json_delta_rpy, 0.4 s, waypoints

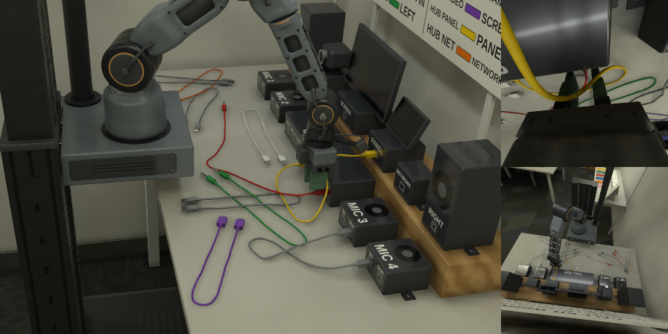R 460 -128 60, 0 0 -100, 5 -100 0, 24. Base. Camera 3 -1391 889, 20 83 -51, 98 -21 4

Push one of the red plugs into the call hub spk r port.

{"arm": {"position": {"x": -33.3, "y": 69.0, "z": 46.8}, "rotation": {"roll": 0.0, "pitch": -0.1, "yaw": 10.7}}, "base": {"forward": -0.1, "left": 0.0, "turn_left": 0.0}}
